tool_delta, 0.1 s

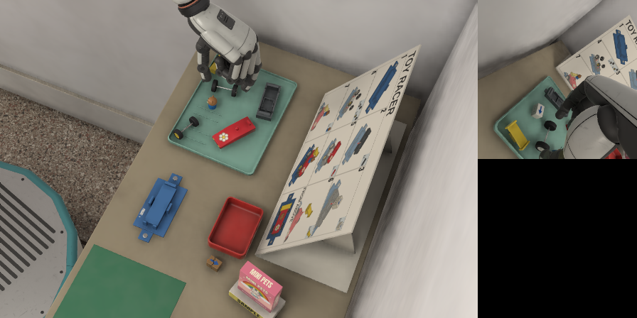R 34 1280 902, -7 96 -26, 97 0 -25, 42, tips 21 23 176, 21 110 178, 9 62 106, -14 57 93, -30 55 84. Camera 1328, 4 88 48, 100 -5 0

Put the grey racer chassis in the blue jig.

R502498514500500500501t500501500i500500500m500500500r500500500l500500500
